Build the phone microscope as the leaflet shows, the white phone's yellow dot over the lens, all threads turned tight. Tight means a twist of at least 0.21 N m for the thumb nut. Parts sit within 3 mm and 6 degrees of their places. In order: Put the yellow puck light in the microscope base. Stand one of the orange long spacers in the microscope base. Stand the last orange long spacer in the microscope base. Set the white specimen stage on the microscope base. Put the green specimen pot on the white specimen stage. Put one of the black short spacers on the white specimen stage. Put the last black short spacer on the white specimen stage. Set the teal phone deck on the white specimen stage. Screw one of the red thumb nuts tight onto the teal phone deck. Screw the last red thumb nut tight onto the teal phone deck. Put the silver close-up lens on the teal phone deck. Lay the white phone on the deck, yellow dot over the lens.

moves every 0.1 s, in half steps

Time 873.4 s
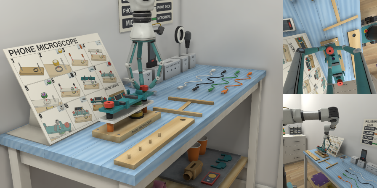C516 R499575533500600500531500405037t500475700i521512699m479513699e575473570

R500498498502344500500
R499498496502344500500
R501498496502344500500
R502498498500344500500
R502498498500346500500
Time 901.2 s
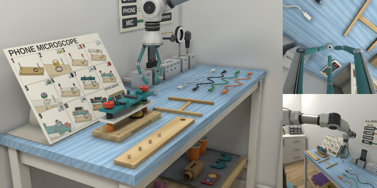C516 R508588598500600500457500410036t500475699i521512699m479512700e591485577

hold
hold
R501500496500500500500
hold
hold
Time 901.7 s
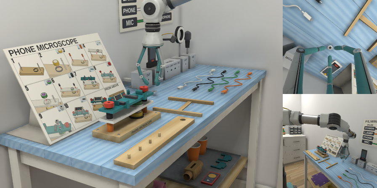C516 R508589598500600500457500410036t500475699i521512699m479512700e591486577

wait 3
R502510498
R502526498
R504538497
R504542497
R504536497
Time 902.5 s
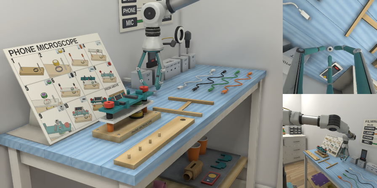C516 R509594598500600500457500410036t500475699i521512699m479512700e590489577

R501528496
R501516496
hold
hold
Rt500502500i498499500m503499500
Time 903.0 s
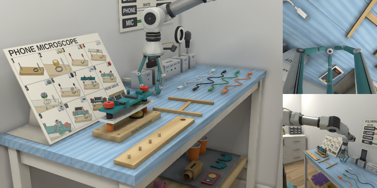C516 R509598598500600500457500410036t500475699i521512699m479512700e589491577

Rt500505500i496498500m505497500
hold
Rt500505500i496498500m504497500
Rt500505500i497498500m504497500
Ri497498500m504498500
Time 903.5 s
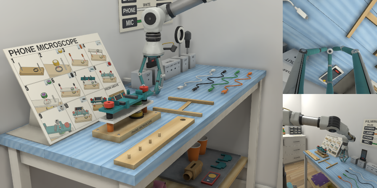C516 R509598598500600500457500410021t500483699i516509699m486508700e589491577

Rt500505500i497498500m505498500
Rt500499500i501500500m501500500
Rt500504499i495497499m506496498
Rt500508497i489494496m510493495
Rt500512496i485492495m514491494
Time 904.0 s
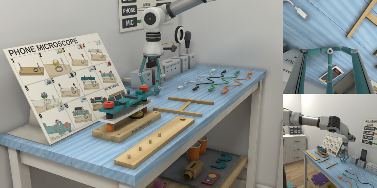C516 R509598598500600500457500410018t500485699i515508699m488507699e589491577

hold
hold
Rt500510497
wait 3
R499482492
R497468482500496500500
R492454457500486500500
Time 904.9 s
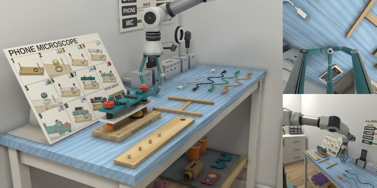C516 R509597597500600500457500410018t500485699i515508699m488507699e590490577

R488450431500476500500
R480446404500466500500
R477444386500460498500
R474438377500456498500e483462492
R473438373500454498500e474462490
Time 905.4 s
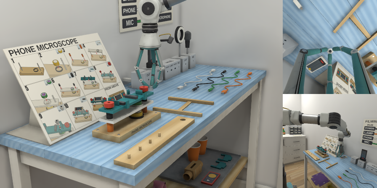C516 R505588583500600500474500403018t500485699i515508699m488507699e589484577

R473436371500454498500e468462487
R474438368500452498500
R474438368498452498500
R474438368498452498500
R473438371498454498500
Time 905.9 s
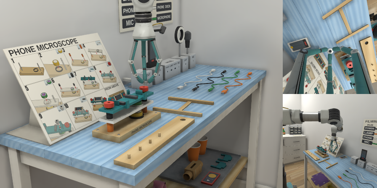C516 R500576556501600500508500400018t500485699i515508699m488507699e582476574

R472438369500454498500
R473440371500454498500
R473442375500454500500e447470467
R480460390500456500500e451474467
R482480406498462500500e455490468
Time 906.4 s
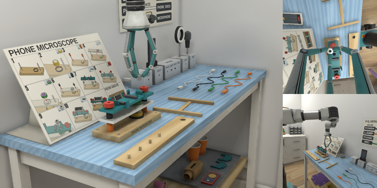C516 R495566534501600500535500406018t500485699i515508699m488507699e572470568

R485512429500474500500
R490538449498484500500
R495548468
R499544482
R501532492500500500500t500509497i485492494m512492495
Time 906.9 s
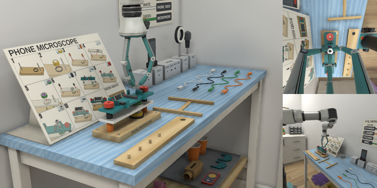C516 R492570522501600500549499413018t500485699i515508699m488507699e566473564

R499520496
R499512496
hold
R502504498
hold
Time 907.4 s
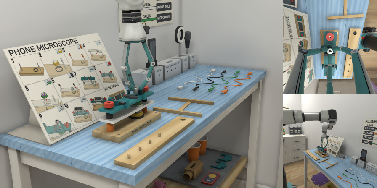C516 R492573522502600500549499413017t500485699i514508699m487507699e565474564

hold
hold
hold
R500504498i487492495m513493495
R502512500
R502514500500500502500
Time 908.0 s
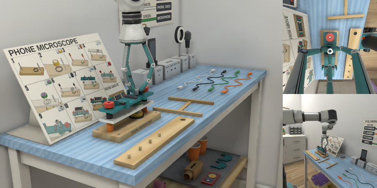C516 R492575522502600500549499413017t500485699i514508699m488507699e565475564

R502514500
hold
hold
hold
hold
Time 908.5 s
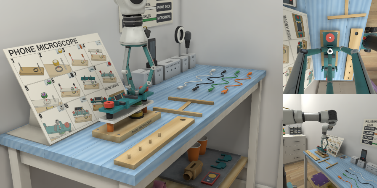C516 R492577523501600500549500413017t500485699i514508699m488507699e565476564

hold
R502500498
hold
hold
Rt500505499i493496498m507496498
Rt500499500i500500501m501500500
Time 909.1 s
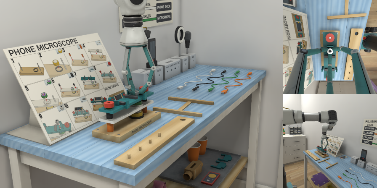C516 R492577523501600500549500413018t500485699i514508699m487507699e565476564

Ri501500500m499500500
Rt500498500i501501500m499501500
Ri501501499m499501500
R500498498
Rm499500500
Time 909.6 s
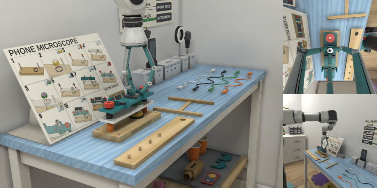C516 R492577523501600500549500413023t500482699i516510699m486508700e565476564

Ri500499500m498501500
Rt500499500
Rm498501500
Rm498501500
Rm497501500
hold
Rm497502500
hold
R502488500m497502501
R503470504
R502458516500488500500t500494500i505504500m492504501
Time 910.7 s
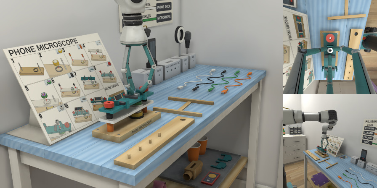C516 R492575523501600500549500413026t500481699i516509699m482511700e566476565

R505458536500466500500t500488500i510507500m491505500
R507466558500442500500t500483500i514509500m488507500
R510474581502422500500t500483500i516509501m487508500
R510478598502410500500t500483500i516509500m485509500
R510480608502404500500t500483500i516509500m485509500e549506527
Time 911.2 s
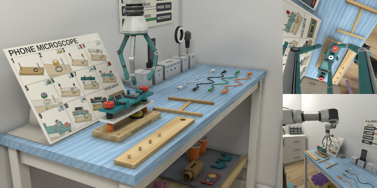C516 R494569537501600501580500440076t500455699i538522699m462522700e572474568

R507480614500400500500t500486500i513507500m487507500e544506524
R499480619500400500500
R488478625500400502500
R477480631500402502500
R465480635500404502500
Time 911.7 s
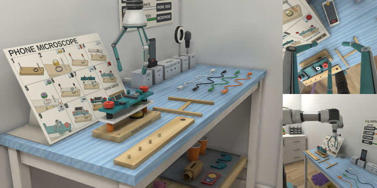C516 R492566561500600500600500502099t500444699i548528700m452528700e579476572

R457480636502408500500
R451480635502410500500
R449482631502412502500
R451482622500420502500
R458484609502428502500
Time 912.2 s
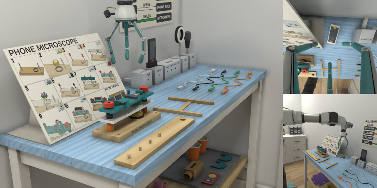C516 R482563587500600499583500556099t500444699i548528700m452528700e571480568

R467486588502442502500
R475490564502456502500
R484494539502472502500
R493498521
hold
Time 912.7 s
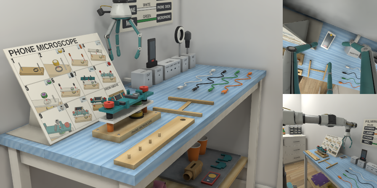C516 R478562598499600500567501574099t500444699i548528700m452528700e561483562

R500500500
hold
hold
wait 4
R503496495
hold
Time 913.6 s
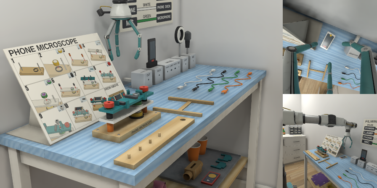C516 R478562598499600500567500575099t500444699i548528700m452528700e561483562

hold
R503496495
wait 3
R503494493
R505492491500498498500
R505494491
